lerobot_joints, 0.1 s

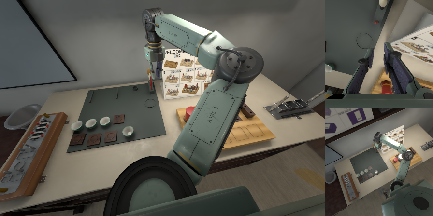R joints 54 114 -85 84 -66 97 11, 761 -81 181, -1 0 -100, 37 -93 -1, 22. Torso joints 604. Base. Head -11 50. Camera 231 -14 529, 63 -12 -77, -19 -98 0
{"j1.pos": 54.4, "j2.pos": 113.5, "j3.pos": -84.8, "j4.pos": 84.4, "j5.pos": -66.4, "j6.pos": 97.3, "j7.pos": 10.6, "grip.pos": 18, "t1.pos": 604.0, "forward.pos": 0.0, "left.pos": 0.0, "turn_left.pos": 0.0, "pan.pos": -11.0, "tilt.pos": 50.1}

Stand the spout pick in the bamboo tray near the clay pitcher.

{"j1.pos": 46.5, "j2.pos": 113.7, "j3.pos": -88.4, "j4.pos": 75.7, "j5.pos": -67.1, "j6.pos": 96.9, "j7.pos": 18.5, "grip.pos": 18, "t1.pos": 604.0, "forward.pos": 0.0, "left.pos": 0.0, "turn_left.pos": 0.0, "pan.pos": -11.0, "tilt.pos": 50.1}
